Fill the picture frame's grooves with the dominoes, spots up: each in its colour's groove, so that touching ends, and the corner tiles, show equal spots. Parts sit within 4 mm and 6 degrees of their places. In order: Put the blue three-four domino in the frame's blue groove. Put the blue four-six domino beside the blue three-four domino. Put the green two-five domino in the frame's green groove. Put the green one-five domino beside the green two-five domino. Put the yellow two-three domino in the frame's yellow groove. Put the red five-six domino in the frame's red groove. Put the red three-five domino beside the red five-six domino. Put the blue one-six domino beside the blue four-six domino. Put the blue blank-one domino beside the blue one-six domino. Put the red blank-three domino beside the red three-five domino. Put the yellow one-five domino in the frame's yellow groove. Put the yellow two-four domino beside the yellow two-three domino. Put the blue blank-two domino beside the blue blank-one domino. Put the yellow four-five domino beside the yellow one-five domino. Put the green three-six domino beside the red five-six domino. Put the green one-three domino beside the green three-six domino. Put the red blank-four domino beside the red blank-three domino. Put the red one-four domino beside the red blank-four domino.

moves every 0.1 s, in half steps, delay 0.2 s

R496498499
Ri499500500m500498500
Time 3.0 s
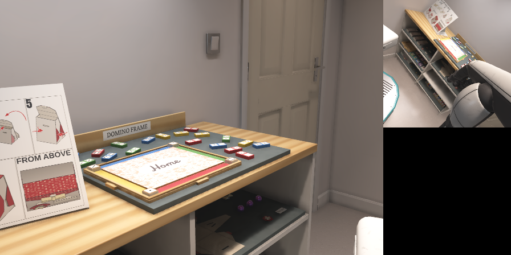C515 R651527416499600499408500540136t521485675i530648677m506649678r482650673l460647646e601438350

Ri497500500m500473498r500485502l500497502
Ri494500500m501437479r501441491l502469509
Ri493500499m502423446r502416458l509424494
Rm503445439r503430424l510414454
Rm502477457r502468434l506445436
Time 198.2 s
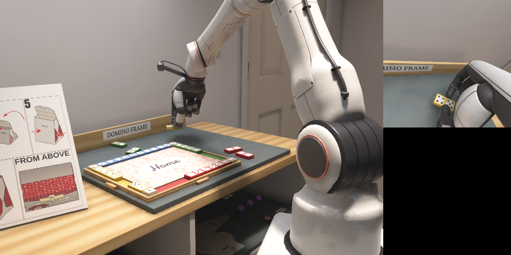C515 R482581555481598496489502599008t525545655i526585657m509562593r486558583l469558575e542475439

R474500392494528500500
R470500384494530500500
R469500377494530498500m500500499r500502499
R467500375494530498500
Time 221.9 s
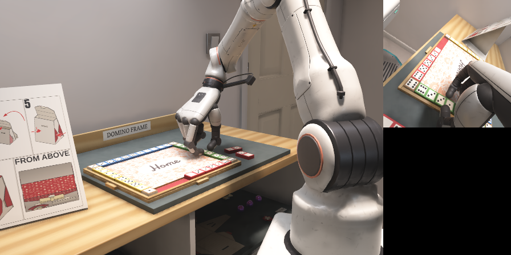C515 R506589511507600501428506431009t524544655i525585657m509564589r486560580l469559573e547479447

R501498498
hold
Rt501506497i501496498r500501499
R501500498t500502499i500499499
Rt500499500i500501500r500499500
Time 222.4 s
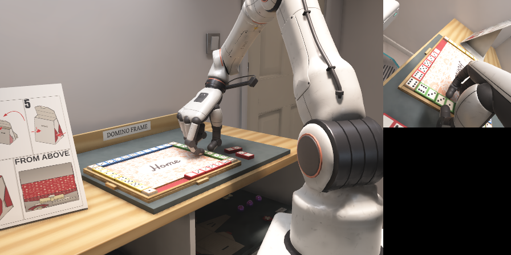C515 R507589511504600498428502431009t524544655i525585657m509564589r486560580l469559573e547480449

R501492498t500498500i500501500r500499500
R503484497t500497500i500502500
R515476499498502499500t500494500i499507500m500499505r500499502l501498503
R530474500497502497500t500496500i499507500m500497510r500498509l500499505
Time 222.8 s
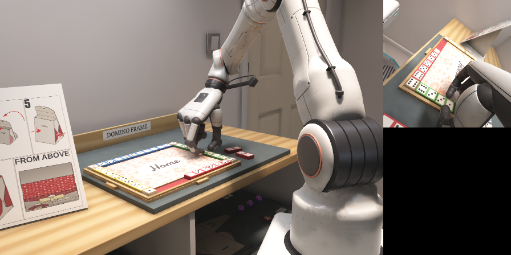C515 R507589511505600498428502431010t524544655i525586657m509564589r486560580l469559573e547480449

R556478504493504495500t500498500m500498512l501496506
R577488505489506494500m499499510r500499505l501498507
R588500505488506491500t500501500m499501506r500500503l501499506
R588508505488504491500m500501504r500500503
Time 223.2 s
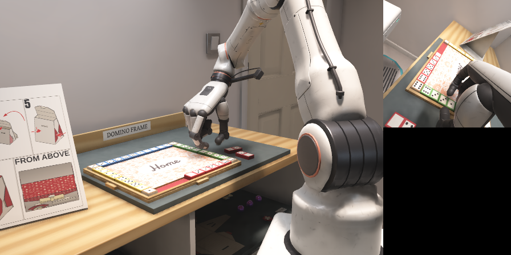C515 R514584512506600496426502432017t524539655i524593657m509561598r486557587l469557578e550479448

R573516504490504492500l500500503
R549522501492502493500r500500503
R526520499r500500503
R511514500499500497500
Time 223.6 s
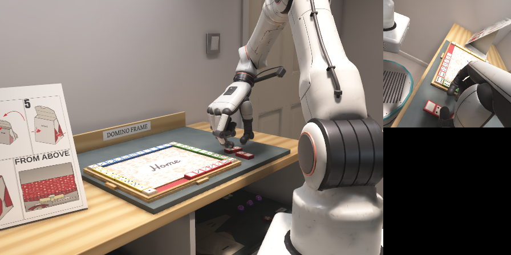C515 R532585513510599488424500435017t524540655i524594657m509562605r486557591l470556584e556481452

R501506498
R499502497
hold
hold
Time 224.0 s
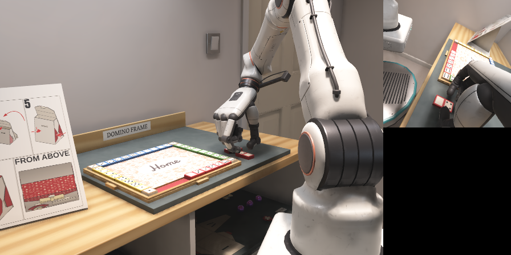C515 R535589513512598485424500436017t524540655i524594657m509562605r486557594l470555585e556483454

R500506500498500499500t500503500i500497500
R500514500t500505500i500495500
R501514498i501495500
Ri501494500
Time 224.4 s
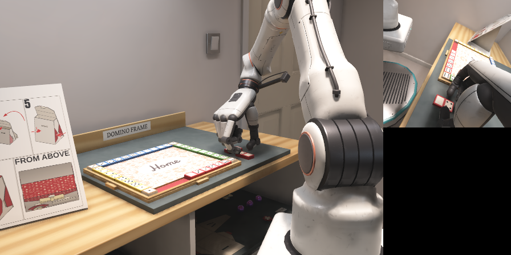C515 R535590513513598485424500435015t524541655i524592657m509562605r486557594l470555585e556483455

R501498498t500502500i501494500
Rt500502500i500495500
Rt500498499i500499499
Rt500501498i500497498m500500499r500500499l501500499
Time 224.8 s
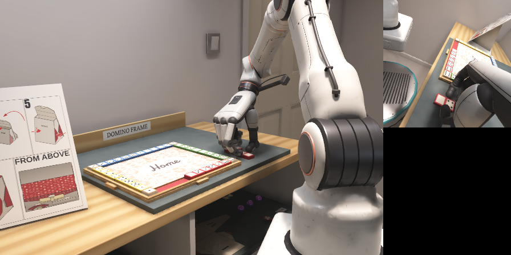C515 R535591513513598484424500435008t524545655i525586657m509562605r486557594l470555585e556484456

Rt501504497i501496497m500500496r499500496l501501497
Rt501506498i501494497m500499495l501501496
Rm500500495r500500496l501501496
R499486497t500507498i501493498m500500495r500500496l501501496
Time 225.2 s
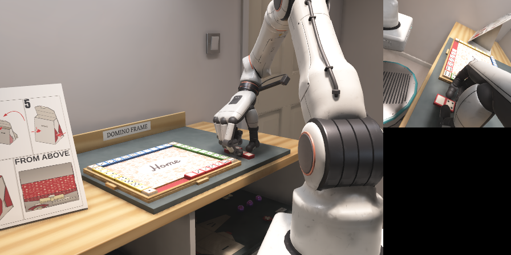C515 R535591513513598484424500435009t525544654i525585656m509562603r486557591l470556583e556484456

R500474496502504501500m500500496r500501496
R498460495502514501500m500500496r500501496l500500497
R496458492501528498500m500500496r500501496l500500497
R493466489501550498500
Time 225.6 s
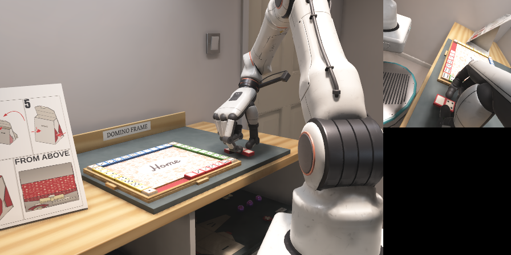C515 R535588513512598485422500438008t524544655i525585657m509562597r486558586l470557578e556483454

R492478486502566501500m500500496r500501496l500501497
R491488484502578501500
R490496481502584501500m500501497r499501497l500501498
R489498479503586499500
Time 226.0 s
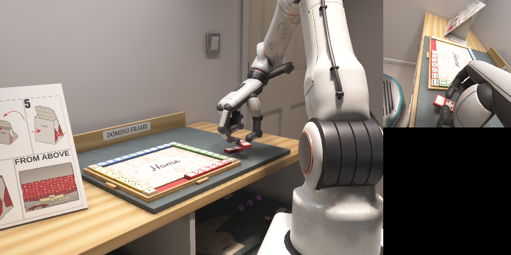C515 R533582511507598481404501473008t524544655i525585657m509562592r486559582l469558574e560476445

R489498477503584499500m500502498r499502499l500501499
R489498479503580499500
R491498479503576499500
R491498479503570499500
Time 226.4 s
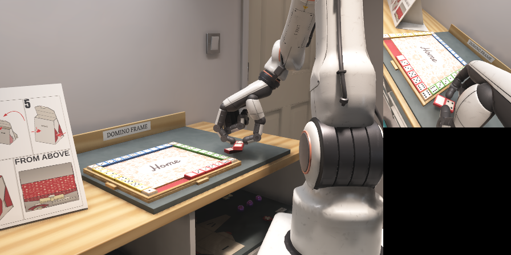C515 R530582506496598480407503537009t524544655i525585657m509564589r485560580l469559573e561468425

R489498479503564499500
R490498481503558499500
R492498482503552499500
R491498484501548498500
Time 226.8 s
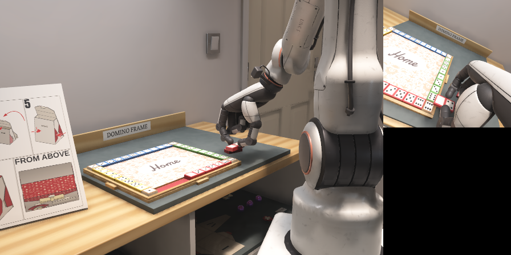C515 R527582503487598484437504578009t524544655i525585657m509564589r485560580l469559573e560464405

R490500486501542498500
R492500488500536500500
R492500488500532500500
R493498489501530498500
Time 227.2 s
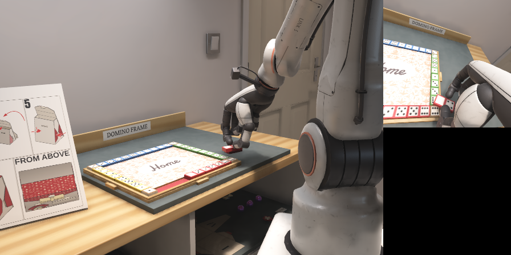C515 R526582500483598489469505595009t524544655i525585657m509564589r485560580l469559573e561464390

R493498491501526498500
R492498493500524500500
R493500491498524499500
R493500491498524499500
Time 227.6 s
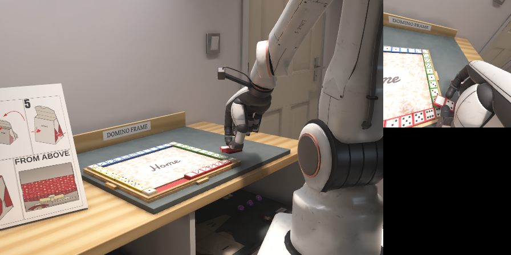C515 R524582498482598494490505599009t524544655i525585657m509564589r485560580l469559573e563465384

R495500492497526501500
R493500491497528501500
R493500491500528500500
R492500488500530500500
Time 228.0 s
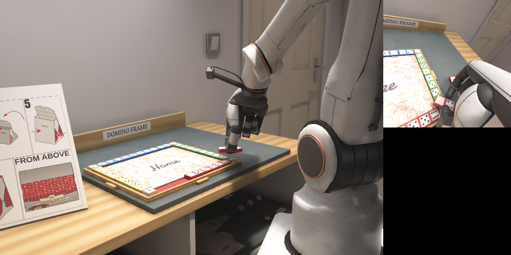C515 R523582496480598496509506599009t524544655i525585657m509564589r485560580l469559573e566465381

R490500486498536499500
R488500487498542499500
R486500486498546499500
R485500482497552501500
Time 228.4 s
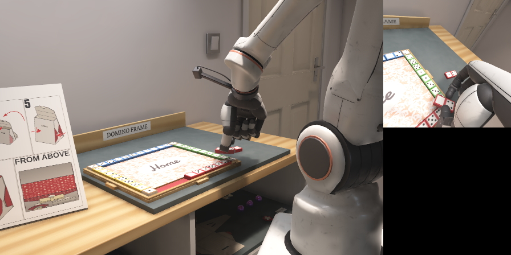C515 R521582494480598501534506594009t524544655i525585657m509564589r485560580l469559573e569466381

R482502479497558501500
R476502474496568500500
R471502468495576502500
R468504465495580502500
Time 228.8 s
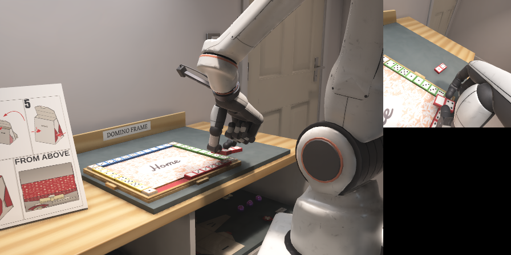C515 R518581490481598510570506571009t524544655i525585657m509564589r485560580l469559573e569465388

R465504462495584502500
R460504459495584502500
R458504457494586504500
R452504450494586504500
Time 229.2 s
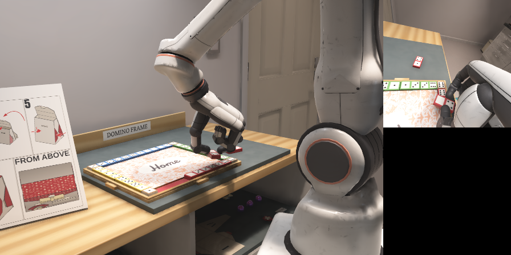C515 R511581483489597520598508518009t524544655i525585657m509564589r485560580l469559573e557463401

R447502446494586504500
R438502437496580505500
R432502430496570505500
R441508435497548503500
